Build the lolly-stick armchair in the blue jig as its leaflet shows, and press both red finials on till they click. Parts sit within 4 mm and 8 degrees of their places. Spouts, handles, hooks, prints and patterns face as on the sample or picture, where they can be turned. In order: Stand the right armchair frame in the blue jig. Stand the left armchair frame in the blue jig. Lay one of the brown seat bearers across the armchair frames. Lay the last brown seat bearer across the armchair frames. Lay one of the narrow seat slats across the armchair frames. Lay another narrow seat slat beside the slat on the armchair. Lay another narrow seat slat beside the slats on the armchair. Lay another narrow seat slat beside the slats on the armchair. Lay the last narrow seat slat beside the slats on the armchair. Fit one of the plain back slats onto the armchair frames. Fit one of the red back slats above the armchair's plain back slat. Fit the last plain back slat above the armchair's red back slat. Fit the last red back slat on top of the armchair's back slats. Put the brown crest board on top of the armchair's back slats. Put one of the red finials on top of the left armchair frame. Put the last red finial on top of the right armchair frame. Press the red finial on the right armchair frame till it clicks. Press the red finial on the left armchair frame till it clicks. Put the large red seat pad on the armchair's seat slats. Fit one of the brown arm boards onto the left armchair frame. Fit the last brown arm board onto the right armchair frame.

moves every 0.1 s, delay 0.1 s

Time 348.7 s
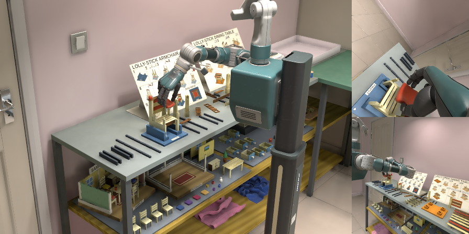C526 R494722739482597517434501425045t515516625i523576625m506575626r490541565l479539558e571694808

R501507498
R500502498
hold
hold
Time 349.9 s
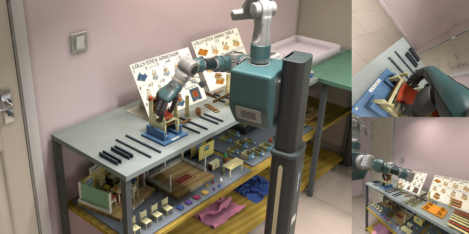C526 R492735740481597518434501425044t515516625i523576625m506575626r490541565l479539558e573701807

R501506498
R502502497
hold
hold
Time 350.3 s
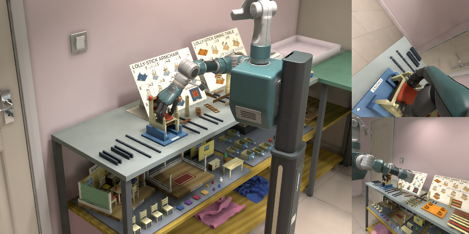C526 R493737740481597518434501425045t515516625i523576625m506575626r490541565l479539558e574703806

hold
hold
Rt500501500i500501500m500500499
Rt500498500i500504500m500504500r500500501l500500501
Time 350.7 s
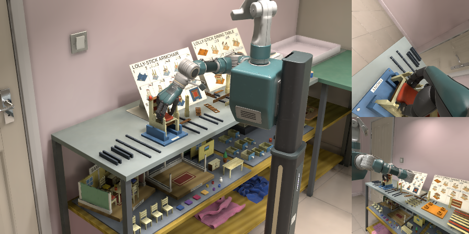C526 R493737740481597518434501425045t515516625i523576625m506575626r490541565l479539558e574703806

Rt500494500i500507500m500507500
Rt500494500i500506500m500507500
Rm500505500
hold
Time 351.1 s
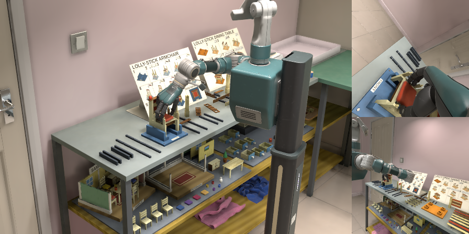C526 R493737740481597518434501425058t515510625i523583625m506583626r490541565l479539559e574702806

hold
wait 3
R501497498
R501492498
R501486498
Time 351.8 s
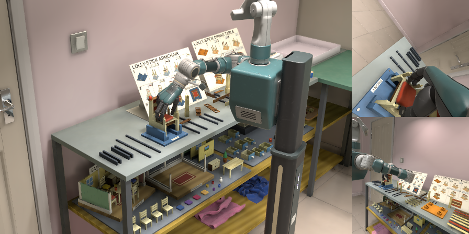C526 R493737740481596518434501425060t515509625i523584625m506585626r490541565l479539559e574702806

R502481497
R502481497
R501485498
R500492499
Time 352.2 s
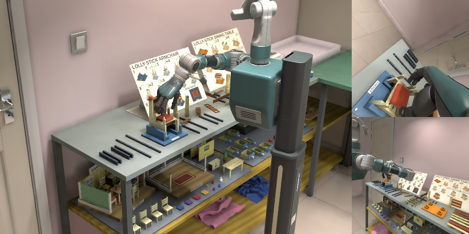C526 R493729740481596518434501425060t515509625i523584625m506585626r490541565l479539559e572699807

R500497499
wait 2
Ri500501500
Rt500497500i499504501m500494498
Rt500490501i496511501m499477488
Rt500484499i494517499m499465469
